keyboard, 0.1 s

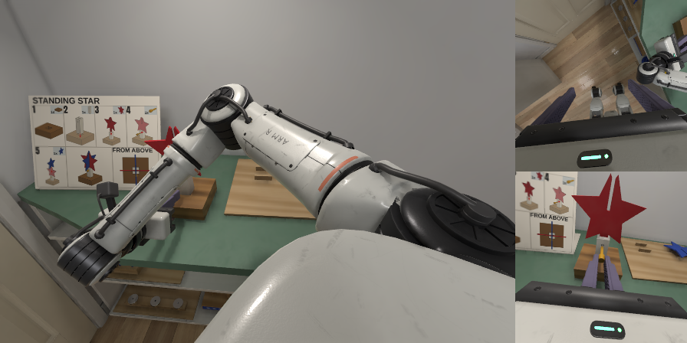R -220 389 450, 10 34 94, 99 0 -10, 14. L -333 187 76, 0 100 0, 50 0 87, 128. Base. Head -60 35. Camera 489, 0 57 82, 100 0 0

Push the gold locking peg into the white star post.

R> w2 x3
